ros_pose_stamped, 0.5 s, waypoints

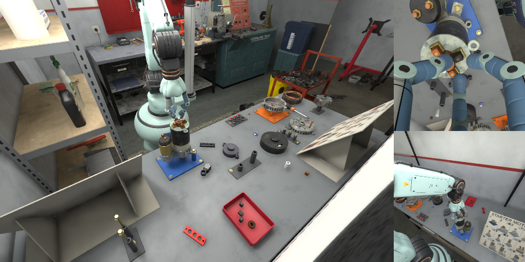R 268 -57 263, 0 1 -100, -54 84 0, 20, tips 0 -18 146, 16 9 146, -16 9 146. Base. Camera 803 -302 658, -64 41 -65, 55 84 -1
pose: {position: {x: 0.2678, y: -0.0565, z: 0.2631}, orientation: {x: -0.279, y: 0.960, z: 0.003, w: 0.002}}
gripper: {position: 0.0202}
thumb: {thumb_x: 0.0000, thumb_y: -0.0177, thumb_z: 0.1463}
index: {index_x: 0.0160, index_y: 0.0092, index_z: 0.1465}
middle: {middle_x: -0.0155, middle_y: 0.0094, middle_z: 0.1463}
base: {forward: 0.0000, left: 0.0000, turn_left: 0.000}

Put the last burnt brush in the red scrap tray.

pose: {position: {x: 0.2673, y: -0.0569, z: 0.2400}, orientation: {x: -0.266, y: 0.964, z: -0.001, w: -0.001}}
thumb: {thumb_x: 0.0000, thumb_y: -0.0192, thumb_z: 0.1462}
index: {index_x: 0.0165, index_y: 0.0093, index_z: 0.1465}
middle: {middle_x: -0.0158, middle_y: 0.0095, middle_z: 0.1464}
base: {forward: -0.0001, left: 0.0001, turn_left: 0.000}
